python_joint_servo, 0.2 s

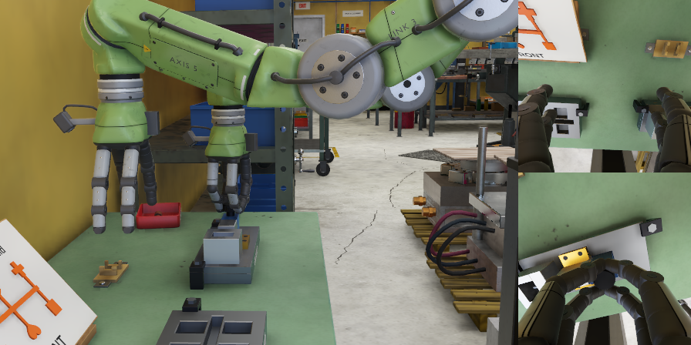R joints 1 -31 58 76 134 129 -120, 408 -204 89, 0 1 -100, -30 -95 -1, 0, tips 19 -4 144, 18 6 145, -18 4 144, -18 -6 144. L joints -16 6 42 62 124 143 -130, 529 69 152, 0 0 -100, 0 -100 0, 126, tips 18 74 147, 18 -74 147, -18 -74 147, -18 74 147. Torso joints 820. Base. Camera 323 885 353, 3 -98 -18, -100 -3 -2
right.servo_j([0.023, -0.548, 1.016, 1.329, 2.338, 2.252, -2.098])
right.gripper.move(0.000)
right.move_thumb(0.019, -0.004, 0.144)
right.move_index(0.018, 0.006, 0.145)
right.move_middle(-0.018, 0.004, 0.144)
right.move_ring(-0.018, -0.006, 0.144)
left.servo_j([-0.279, 0.104, 0.731, 1.090, 2.165, 2.490, -2.268])
left.gripper.move(0.126)
left.move_thumb(0.018, 0.074, 0.147)
left.move_index(0.018, -0.074, 0.147)
left.move_middle(-0.018, -0.074, 0.147)
left.move_ring(-0.018, 0.074, 0.147)
torso.move(0.820)
base.move(0.000, 0.000, 0.000)

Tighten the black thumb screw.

right.servo_j([0.021, -0.507, 0.945, 1.377, 2.310, 2.289, -1.658])
right.move_thumb(0.018, -0.005, 0.147)
right.move_index(0.018, 0.004, 0.147)
right.move_middle(-0.018, 0.004, 0.147)
right.move_ring(-0.018, -0.004, 0.147)
left.servo_j([-0.279, 0.108, 0.728, 1.087, 2.167, 2.488, -2.266])
